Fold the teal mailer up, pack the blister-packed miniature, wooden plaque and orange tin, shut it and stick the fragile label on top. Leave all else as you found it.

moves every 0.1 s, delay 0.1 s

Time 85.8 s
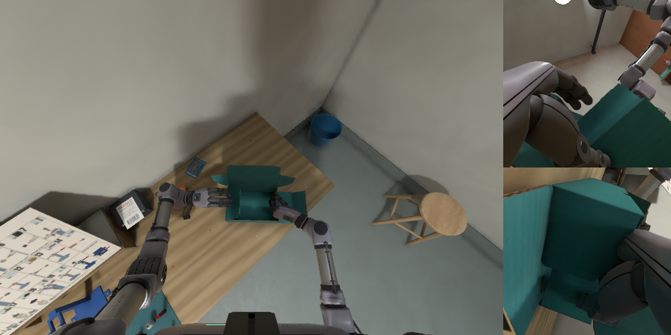C569 R528701288479537590402492480000t515541623i521553625m505552626r489546621l472549609e561650177 L474692280592539503461591514064t514489626i524412626m505408625r485410622l463412609e425650220 E500569

L505506499499500505500t502492499i500506500m500505500r500504500l501503500
L507506499500499508500t502490498i500508499m500507500r500505500l501504500
L508506499500498510500t502485497i499512498m500511499
L508506499500498510500m500511499r500505500l501504500
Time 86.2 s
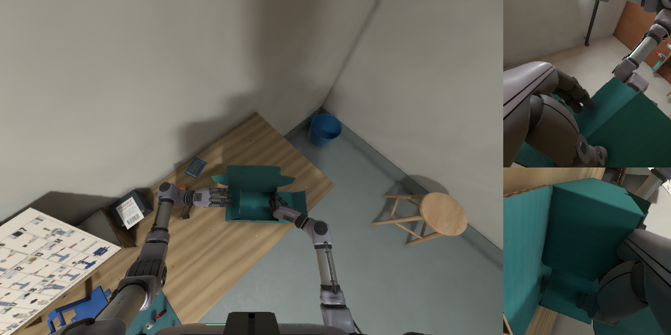C569 R528701288479537590402492480000t515541623i521553625m505552626r489546621l472549609e561650177 L474694281588548504452587514048t514481625i523421626m505416625r486416622l464416610e425651217 E500569

L509506499500499511500t501508500i500497500m500502500
L509506499501498513500t501509501i500495501m500500501r500505500l501504500
L510507499501498514500t500511501m500499501
L506507499500498515500t500503500m500501500r500502500l500501500
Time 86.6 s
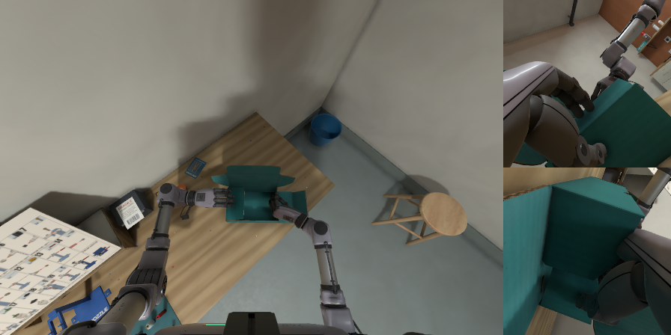C569 R528701288479537590402492480000t515541623i521553625m505552626r489546621l472549609e561650177 L476697281577563507437576513050t515485624i523421625m505421625r486421622l465420610e427652211 E500569

L504507500500498514500t500495500i500502500r500503500l501503500
L502506500501498513500t501490499i500504499m500501499r500505500l501505500
L501506500501498513500m500501500
L502507500500498513500i500505500m500502500l501503500
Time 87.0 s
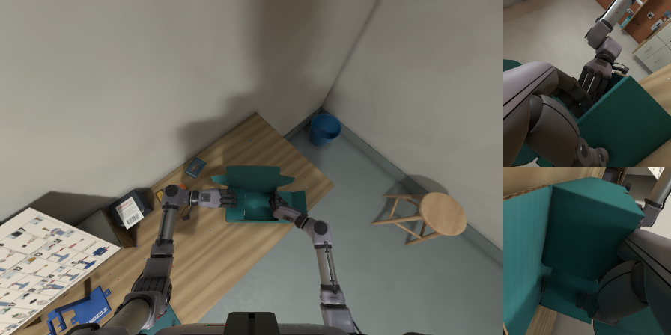C569 R528700288479537590402492480000t515541623i521553625m505552626r489546621l472549609e561650177 L477700281561579509421560511045t515482624i523421625m505423625r487426622l466425610e431653206 E500569

L502507499500498513500t500496500i500506500r500502500l500502500
L502507499501498513500l500502500
L501507500501498512500t500496500i500505500m500502500r500503500l500502500
L500507500500498510500
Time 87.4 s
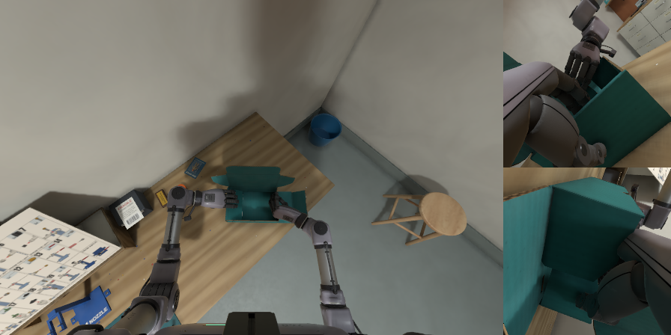C569 R528701288479537590402492480000t515541623i521553625m505552626r489546621l472549609e561650177 L477703281546588511411545509040t515480624i523424625m505425625r487428622l467428610e438654203 E500569

L499507499500498510500t500496500i500505500m500502500l500502500
L499508499500498510500t500496500i500505499m500502500r500502500l501503500
L499508500500499510500t500495500i500506499m500503500r500503499
L498507500500499510500t501493499i500507499m500503500
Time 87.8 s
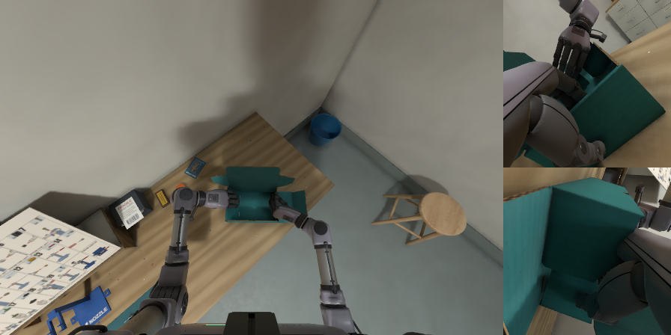C569 R528701288479537590402492480000t515541623i521553625m505552626r489546621l472549609e561650177 L477705281533593512406533507034t515476624i523427625m505427625r487430622l467430610e444654202 E500569

L497505500501499507500t501493499m500503500r500503500l500502500
L497504499501499504500t501492498i500507499m500504499r500502500l501503500
L496503499500500503500t500492498i500507499
L496503500500500503500t500492499i500507499m500504500r500502499l501502500
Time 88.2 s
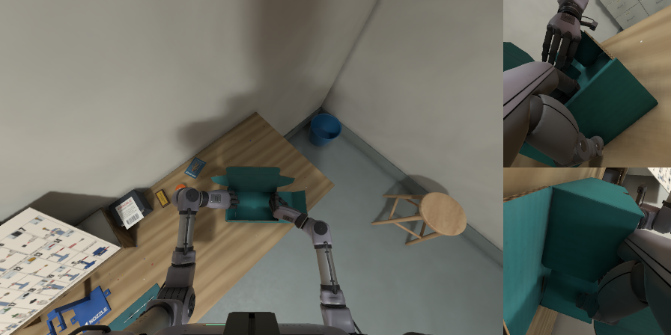C569 R528701288478537590402492480000t515541623i521553625m505552626r489547621l472549609e561650177 L476707281526596513404526506024t515470623i522432625m505431624r487433622l468433610e447654202 E500569

Rt506529485r500495497 L496503500500500503500t501492499i499508499m500504500l500502500
L496503500500499503500t501492498i499510498m500505499
L495504500500499503500t501490497i499512497m500506498l500502500
L495505499500500503500t501490497i499513497m500507498r500503499
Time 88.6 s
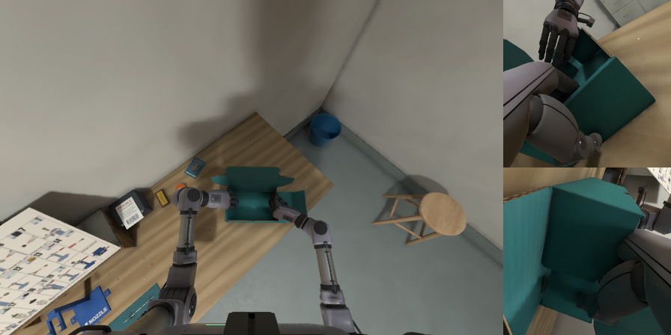C569 R528701288478537590402492480000t515541623i521553625m505552626r489547621l472549609e561650177 L475707282524596513403523506022t515468623i522431625m505432625r487433621l468435610e448654202 E500569

R498506499 L495505499t501489497i499513497l500502499
L495505499t501488497i499514497l500502499
L494507499t501487496m500507498r500502500
L495508499t501486495i499515496l499500500
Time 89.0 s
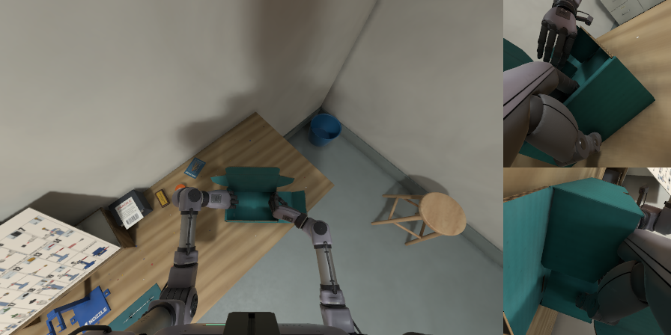C569 R528701288478537590402492480000t515541623i521553625m505552626r489547621l472549609e561650177 L475707282523597513403522506021t515467623i522432625m505432624r487433621l468436609e449654202 E500569

L495508499t502483494i499513497r500501500
Lr500502500
Lt502482493i499514496
L495508499
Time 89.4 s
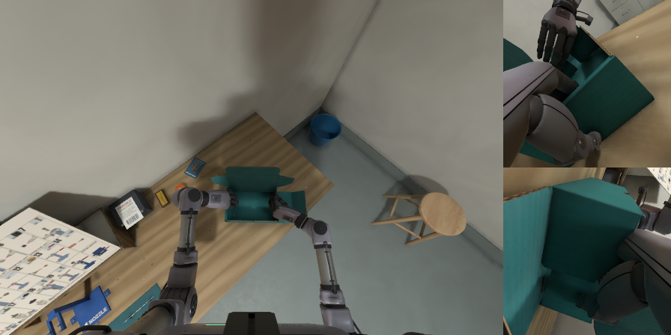C569 R528701288478537590402492480000t515541623i521553625m505552626r489547621l472549609e561650177 L475708282523596513403522507020t515465622i523430625m505431625r487432621l468434609e449654202 E500569

Lt502480492i499516495m500508498r500503499
hold
Lt503479492i499517496m500509498
Lt503478491
Lt503477490i498518495m500510497
hold
L496505497500498501500t503475489i498520494
L496503495499497500500
L496502496499498498500
L495500496499500495500t504474488m500511497r500504499
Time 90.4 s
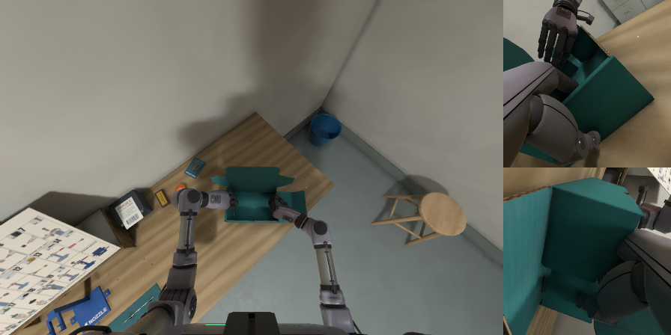C569 R528701288478537590402492480000t515541623i521553625m505552626r489547621l472549609e561650177 L475707281524596514403523504019t515465622i522431625m505431625r487432621l468434609e447654200 E500569

L495500497500501493500
L495499499500501492500
L497498500500501494500t504473488i498519494m500511497l500502500
hold
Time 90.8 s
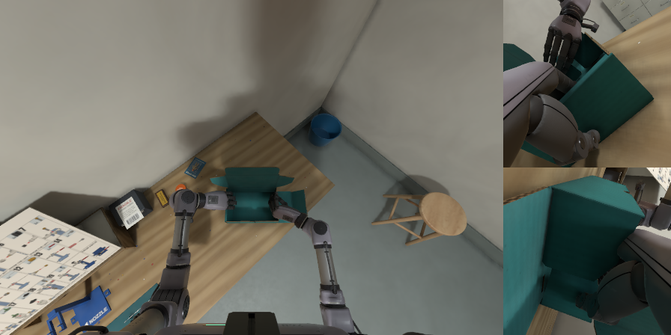C569 R528700288478537590402492480000t515541623i521553625m505552626r489547621l472549609e561650177 L474707280534593513406533506014t515463622i522435625m505435624r488434621l468434609e441654201 E500569

hold
Lt504474487i499517494m500509497r500503500l500503500
hold
hold
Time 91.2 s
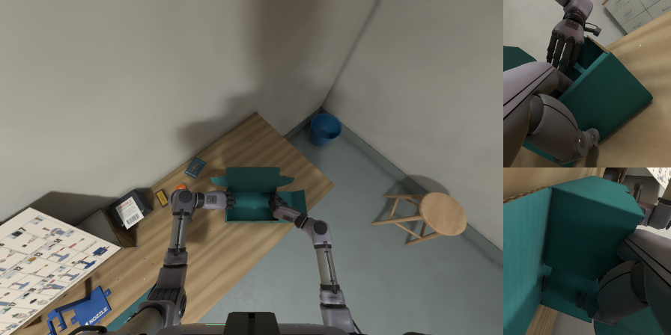C569 R528701288478537590402492480000t515541623i521553625m505552626r489547621l472549609e561650177 L474707280534593513406534506011t515462622i522437624m505437624r488436621l468435609e441654201 E500569

Lt504473487i499516495r500503499l500504499
hold
L500500500
L501500500
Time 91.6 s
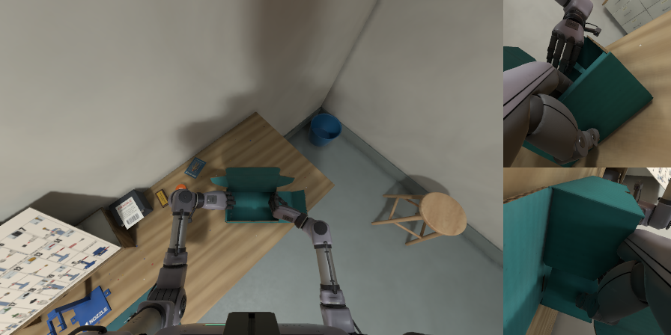C569 R528701288478537590402492480000t515541623i521553625m505552626r489547621l472549609e561650177 L474707280534593513406533506010t515462622i522438625m505438624r488437621l468436609e441654201 E500569

hold
Lt505472487m500507498l499502500
hold
hold
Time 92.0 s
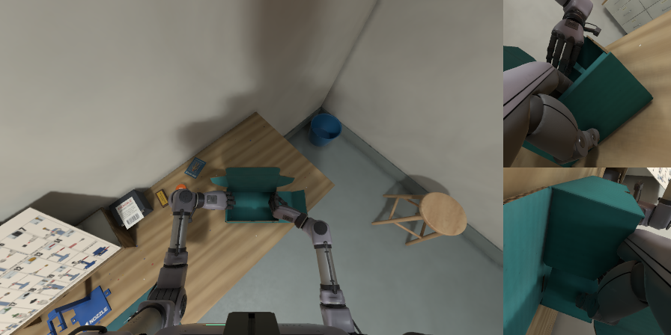C569 R528701288478537590402492480000t515541623i521553625m505552626r489547621l472549609e561650177 L474707280534593513406533506009t515462622i522439624m505439624r488437620l468436609e441654201 E500569

Lt505472486r500501500l499503500
Ll499503500
L502501498500498503500l499503499
L503502496500496508500r500502500l499504499
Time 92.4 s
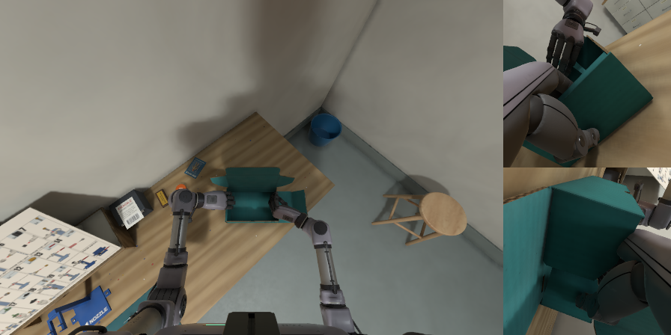C569 R528701288478537590402492480000t515541623i521553625m505552626r489547621l472549609e561650177 L474707280532594513405531505008t515462622i522439624m505439624r488437621l468436609e442654200 E500569

L504503496500497509500t505471486i499515495m500508498l499503499
L503503497500498508500t505471485l499502500
L502503498t506470485l498501500
Lr500502500l498501500
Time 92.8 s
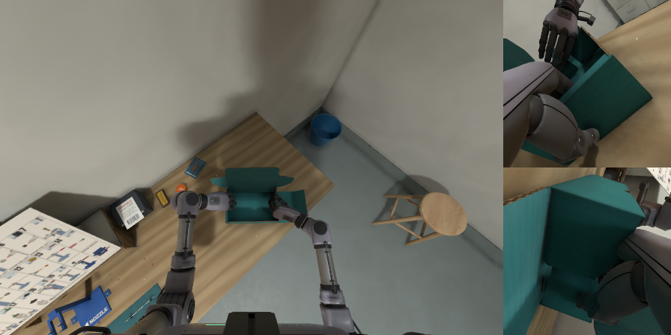C569 R528701288478537590402492480000t515541623i521553625m505552626r489547621l472549609e561650177 L474708280521597514402521502005t515461622i521441624m505441624r488439621l469438609e449654198 E500569

L502503498499500501500i499512496r500503499l498502500
Li499513495m500507497l498502500
Li499514495l498502500
L503502499501500499500t505474488i499512496r500502500l498502500
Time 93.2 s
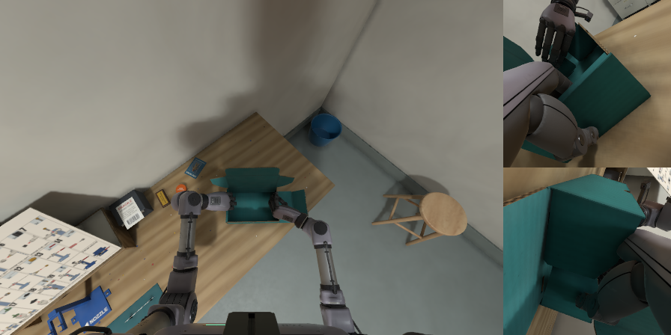C569 R528701288478537590402492480000t515541623i521553625m505552626r489547621l472549609e561650177 L474708280520597514402520502004t515460622i521441624m505441625r488440621l469438609e449654198 E500569

L503503499507500500500t505480491i499509497m500505498r500501500l498502500
Rt505529485m500486492r500496498 L503504499514499501500t504483493i500507498m500504499l497501500
L503504499518499501500t503485494i500506498m500503499l497502500
L503504500519499501500t502487496i500505499l497502500
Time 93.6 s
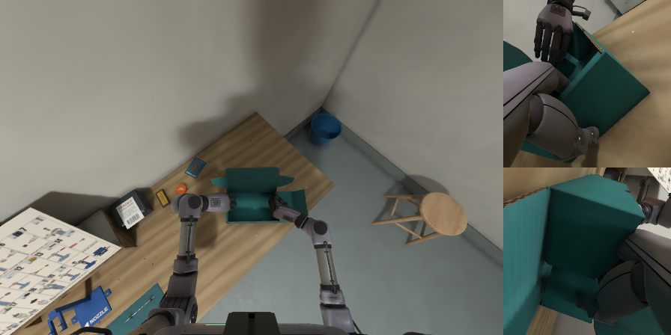C569 R528701288478537590402492480000t515541623i521553625m505552626r489547621l472549609e561650177 L474708280519593530402518505004t516460622i522441625m505441625r488440621l469438609e450653192 E500569

L503504501519500500500t502489497i500504499r500501500l497502500
L502503501520500500500t501490497m500503499l497502500
L502504501520500500500i500503499m500502499l497502500
L502505502519500500500t501490496i500503499l497502500
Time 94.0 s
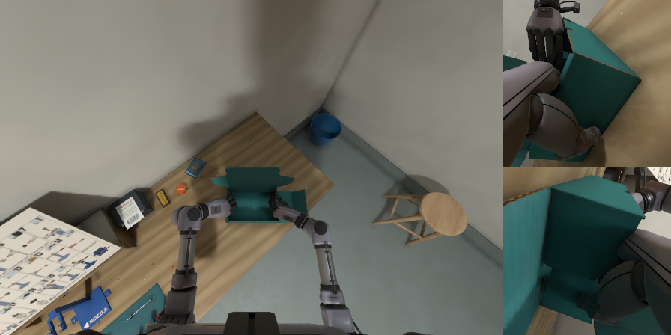C569 R528701288478537590402492480000t515541623i521553625m505552626r489547621l472549609e561650177 L474708281518584552402516510005t517461623i522441625m505441625r488440621l469438609e450652183 E500569

L501505501512500499500l497502500
L501508500506500500500t498490496i500502499l497502500
Lt498490497i500506498m500503499
L501508499t498491497
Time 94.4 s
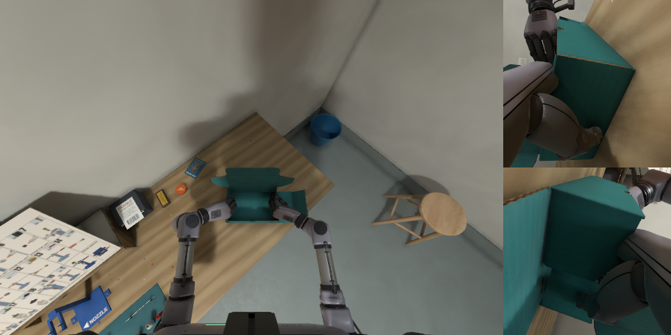C569 R528701288479537590402492480000t515541623i521553625m505552626r489547621l472549609e561650177 L474708282518577561402515510006t518461623i521441625m505441625r488440621l469439609e449651181 E500569

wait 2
Rt503517493i499490496m500492496r500498499
Rt500502500i500499500m500499500r500499500
Rt500499500i500501500m500501500r500501500l500501500
hold
Rt500500499i500500499m500501499r500502500l500502500
